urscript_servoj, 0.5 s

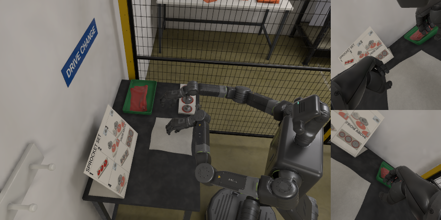R joints 73 29 -60 61 57 -45 10, 729 -194 957, 27 9 -96, 91 30 28, 31, tips 15 24 124, 21 70 125, 4 70 125, -12 70 121, -28 72 109. L joints 70 2 -68 78 9 -97 76, 607 -22 962, 26 9 -96, -91 -31 -28, 24, tips 15 -27 125, 21 -66 126, 4 -66 125, -13 -67 122, -27 -69 110. Torso joints 294. Base. Camera 305 756 2073, 28 -61 -75, -90 -43 1
servoj([1.2654, 0.5063, -1.0438, 1.0634, 0.9929, -0.7915, 0.1756]) # right
rq_move(173) # right
set_thumb([0.015, 0.024, 0.124]) # right
set_index([0.021, 0.070, 0.125]) # right
set_middle([0.004, 0.070, 0.125]) # right
set_ring([-0.012, 0.070, 0.121]) # right
set_little([-0.028, 0.072, 0.109]) # right
servoj([1.2150, 0.0269, -1.1808, 1.3670, 0.1501, -1.6860, 1.3341]) # left
rq_move(191) # left
set_thumb([0.015, -0.027, 0.125]) # left
set_index([0.021, -0.066, 0.126]) # left
set_middle([0.004, -0.066, 0.125]) # left
set_ring([-0.013, -0.067, 0.122]) # left
set_little([-0.027, -0.069, 0.110]) # left
set_torso([0.294])
set_base([0.000, 0.000, 0.0000])

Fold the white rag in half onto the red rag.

servoj([1.2050, 0.4943, -1.1027, 1.1518, 0.9481, -0.9948, 0.3092]) # right
rq_move(25) # right
set_thumb([0.015, -0.005, 0.124]) # right
set_index([0.021, 0.098, 0.126]) # right
set_middle([0.004, 0.099, 0.125]) # right
set_ring([-0.012, 0.098, 0.122]) # right
set_little([-0.028, 0.098, 0.105]) # right
servoj([1.1172, 0.1253, -1.0815, 1.3027, 0.3237, -1.5731, 1.2022]) # left
rq_move(43) # left
set_thumb([0.015, 0.003, 0.125]) # left
set_index([0.021, -0.096, 0.126]) # left
set_middle([0.004, -0.097, 0.126]) # left
set_ring([-0.013, -0.096, 0.122]) # left
set_little([-0.028, -0.097, 0.106]) # left
set_base([0.000, 0.000, 0.0002])
